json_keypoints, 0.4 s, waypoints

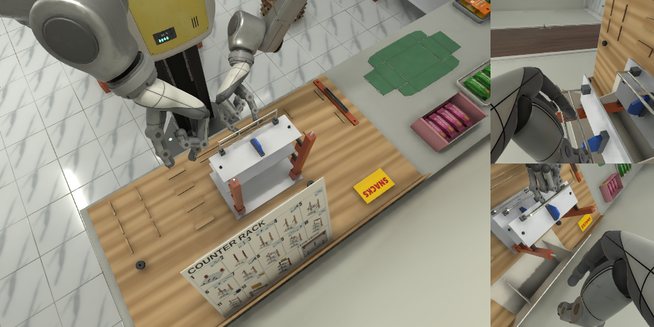R 609 -192 1284, 46 -39 -80, 6 91 -41, 14, tips 15 30 134, 17 72 135, 7 47 81, -11 43 71. L 516 -5 1094, 82 0 -57, -3 100 -4, 29, tips 13 -18 134, 17 -80 135, 7 -48 68, -11 -46 60. Base. Camera 832 -191 1701, -33 19 -92, 54 84 -2
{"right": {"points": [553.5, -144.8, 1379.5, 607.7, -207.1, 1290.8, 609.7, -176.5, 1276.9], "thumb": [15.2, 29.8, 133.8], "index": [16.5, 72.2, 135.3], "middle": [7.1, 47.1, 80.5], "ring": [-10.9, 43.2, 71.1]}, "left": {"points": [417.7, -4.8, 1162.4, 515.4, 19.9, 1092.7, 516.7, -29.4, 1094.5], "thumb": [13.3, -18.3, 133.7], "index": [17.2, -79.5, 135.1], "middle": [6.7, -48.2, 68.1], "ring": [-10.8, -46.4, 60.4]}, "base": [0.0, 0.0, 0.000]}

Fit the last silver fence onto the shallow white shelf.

{"right": {"points": [553.2, -144.5, 1379.5, 607.4, -206.9, 1290.8, 609.4, -176.5, 1277.0], "thumb": [14.8, 29.9, 133.7], "index": [16.1, 71.2, 134.6], "middle": [7.0, 47.2, 80.7], "ring": [-10.9, 43.2, 71.2]}, "left": {"points": [419.2, -4.6, 1159.2, 515.9, 12.6, 1088.2, 516.9, -21.4, 1089.4], "thumb": [13.3, -25.6, 132.8], "index": [17.7, -72.4, 133.9], "middle": [6.6, -47.7, 68.5], "ring": [-10.8, -46.0, 60.5]}, "base": [0.1, 0.1, 0.000]}
